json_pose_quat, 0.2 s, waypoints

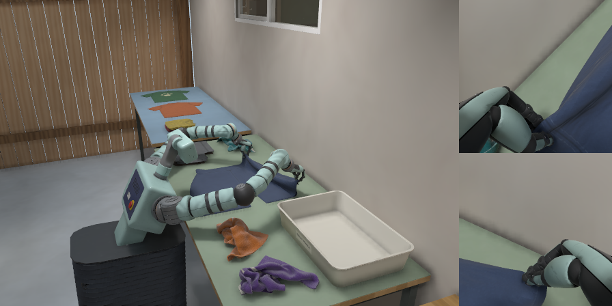R 810 -173 92, 15 32 -94, 97 -24 7, 0, tips 12 41 104, 19 40 105, 2 48 107. L 736 252 64, 5 0 -100, -100 -7 -5, 2, tips 14 -21 104, 18 -36 103, 4 -35 104. Base. Camera -93 -1622 939, 33 86 -38, 93 -37 -3
{"right": {"position": [0.810, -0.173, 0.092], "rotation": [0.080, -0.772, -0.610, -0.160], "gripper": 0.000, "thumb": [0.012, 0.041, 0.104], "index": [0.019, 0.040, 0.105], "middle": [0.002, 0.048, 0.107]}, "left": {"position": [0.736, 0.252, 0.064], "rotation": [0.018, -0.731, 0.681, -0.017], "gripper": 0.002, "thumb": [0.014, -0.021, 0.104], "index": [0.018, -0.036, 0.103], "middle": [0.004, -0.035, 0.104]}, "base": [0.000, 0.000, 0.000]}

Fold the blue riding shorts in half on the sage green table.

{"right": {"position": [0.812, -0.173, 0.092], "thumb": [0.014, 0.056, 0.098], "index": [0.017, 0.031, 0.101], "middle": [0.004, 0.039, 0.103]}, "left": {"position": [0.736, 0.252, 0.063], "gripper": 0.000, "thumb": [0.016, -0.053, 0.091], "index": [0.014, -0.019, 0.093], "middle": [0.005, -0.028, 0.099]}}
